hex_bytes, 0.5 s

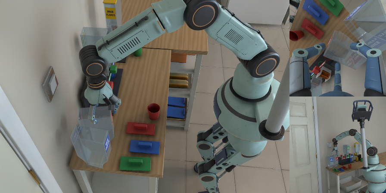R -165 843 640, -1 100 0, -100 -1 -10, 73, tips 0 -44 147, 39 22 146, -39 22 146. Base. Camera 1878, -1 76 64, 100 1 0

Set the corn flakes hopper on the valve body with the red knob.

7FF80587780080080087480083D7FF7C37DD8018367E3800800800800
